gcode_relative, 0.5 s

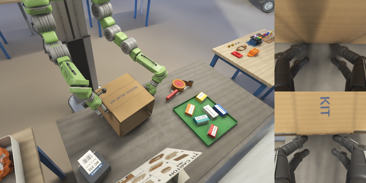R 624 -153 165, 0 32 -95, 100 0 0, 53, tips 19 -34 146, 18 35 147, -18 34 147, -18 -35 147. L 642 169 28, 0 -54 -84, -100 0 0, 54, tips 19 35 147, 18 -35 147, -18 -34 147, -18 35 147. Base. Camera 1141 -356 910, -50 46 -73, 62 78 7

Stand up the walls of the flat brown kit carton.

T1 G91 G1 X-0.6 Y5.1 Z-3.6 A2.6 B0.0 C0.2 S53.3
T1 M100 (thumb) -1.2 -0.9 0.9
T2 G91 G1 X-0.4 Y-22.3 Z97.5 A-2.1 B0.4 C-0.3 S52.9
T2 M100 (thumb) -1.3 -1.0 0.0
T2 M100 (ring) 0.0 0.6 -0.5
